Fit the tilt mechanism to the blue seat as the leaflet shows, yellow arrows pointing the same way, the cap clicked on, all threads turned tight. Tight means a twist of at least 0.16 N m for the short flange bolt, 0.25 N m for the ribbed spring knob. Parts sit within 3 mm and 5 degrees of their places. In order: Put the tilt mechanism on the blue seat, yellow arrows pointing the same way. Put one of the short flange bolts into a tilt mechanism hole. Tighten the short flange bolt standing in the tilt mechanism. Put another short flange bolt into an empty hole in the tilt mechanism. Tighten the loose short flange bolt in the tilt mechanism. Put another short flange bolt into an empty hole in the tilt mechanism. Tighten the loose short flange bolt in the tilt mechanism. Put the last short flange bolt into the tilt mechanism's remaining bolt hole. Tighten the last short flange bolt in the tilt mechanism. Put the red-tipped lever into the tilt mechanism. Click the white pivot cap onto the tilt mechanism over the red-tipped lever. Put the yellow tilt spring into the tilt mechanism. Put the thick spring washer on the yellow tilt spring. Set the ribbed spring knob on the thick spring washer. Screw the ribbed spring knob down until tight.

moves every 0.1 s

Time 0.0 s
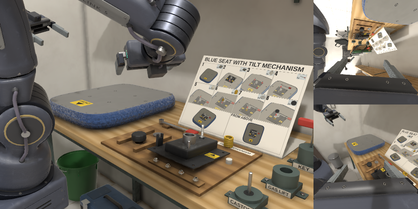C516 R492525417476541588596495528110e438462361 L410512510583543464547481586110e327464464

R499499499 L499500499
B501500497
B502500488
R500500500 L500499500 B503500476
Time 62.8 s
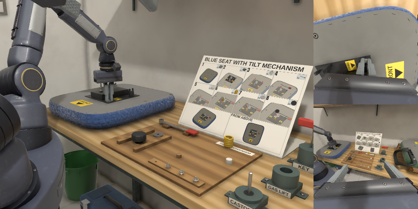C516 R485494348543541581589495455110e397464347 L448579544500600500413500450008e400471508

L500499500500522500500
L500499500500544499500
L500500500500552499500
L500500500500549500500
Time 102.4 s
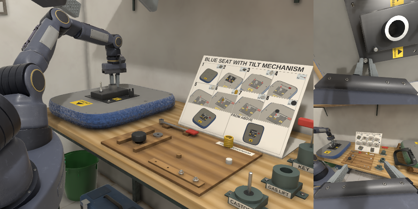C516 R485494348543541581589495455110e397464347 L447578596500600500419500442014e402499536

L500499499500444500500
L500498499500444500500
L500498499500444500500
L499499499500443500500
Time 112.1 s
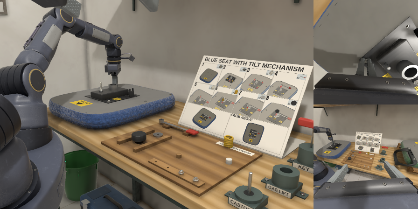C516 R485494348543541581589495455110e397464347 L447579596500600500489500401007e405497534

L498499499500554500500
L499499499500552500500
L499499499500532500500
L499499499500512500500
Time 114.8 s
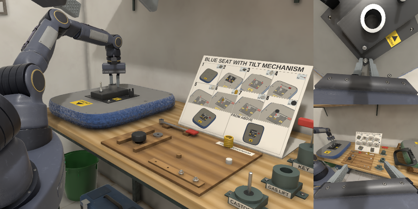C516 R485494349543541581589495455110e397464347 L447579596500600500400500492018e400500537

hold
L500492498500500500504
L501483496500498500500
L504471489502493499500e494483490
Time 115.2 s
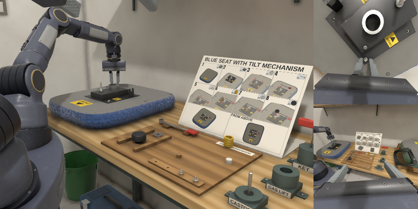C516 R485494349543541581589495455110e397464347 L448574595500600500401500489019e400498536

L508463481504488497500
L513460469507484494500
L518464460509482492500
L522475453511481487500
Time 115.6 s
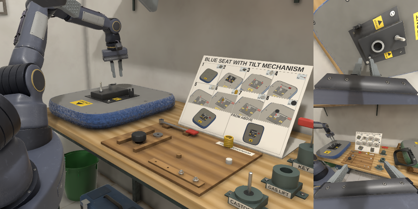C516 R485494348543541581589495455110e397464347 L454558581509599513407513466022e395482523

L525487448512479482500
L525495444509477478500
L526500443504478478500
L526505441497479481500
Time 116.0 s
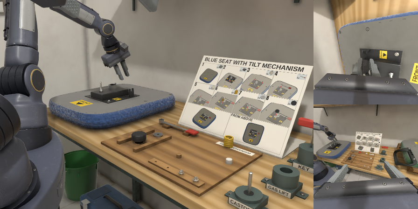C516 R485494348543541581589495455110e397464347 L465557557531590531431543442022e391467502

L524508441491482485500
L524510439488483488500
L524510439487483490500
L523509441486483492500
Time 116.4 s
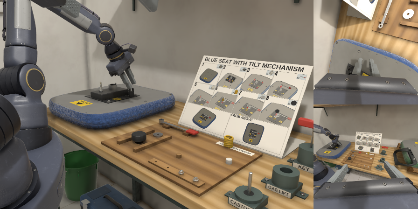C516 R485494348543541581589495455110e397464347 L475561531539589525457541420022e391465497

L523509440486483492500
L523510441486483493500
L523510441485483493500
L523510441485483494500e523508517
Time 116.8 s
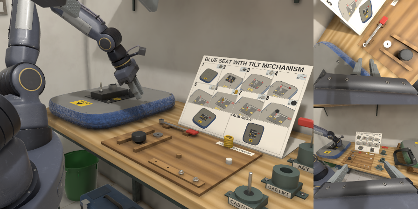C516 R485494348543541581589495455110e397464347 L484565508542589517479528406022e396467501

L523509440484483495500
L522509441484483496500
L522509441484483496500
L522509441484483498500
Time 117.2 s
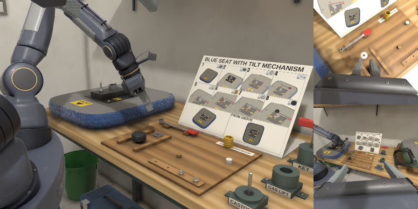C516 R485494348543541581589495455110e397464347 L494569482545589508505506400022e411471506

L522509440484483501500e548514499
L521511440485482506500e554519495
L519511442486481512500e557522489
L518512441488479518500e562526481
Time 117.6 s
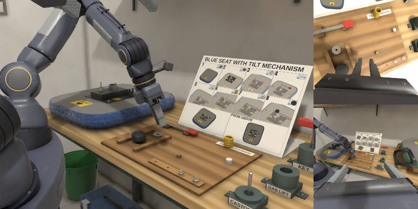C516 R485494348543541581589495455110e397464347 L504574453532595498536486408022e435478503

L515512445492479521500e560529473
L512512452495480519500e551528468
L510510459498483515500e540524467
L510509465500488510500
